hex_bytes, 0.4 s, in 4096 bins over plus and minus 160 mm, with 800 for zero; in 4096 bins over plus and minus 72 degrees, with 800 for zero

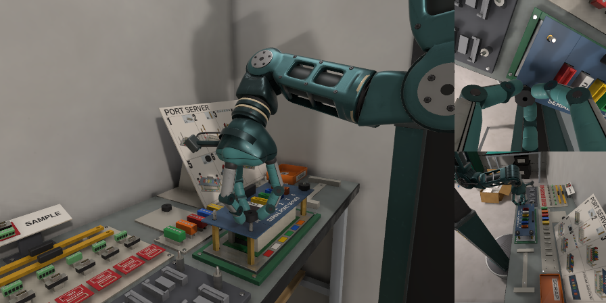R 29 213 472, 1 100 1, 65 -2 76, 18, tips 0 -20 152, 9 5 148, -19 11 151. Base. Camera 320, -1 22 98, 100 3 0

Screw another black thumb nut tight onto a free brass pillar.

80A80C7ED800800800FAB800800800800800800800800800800800800
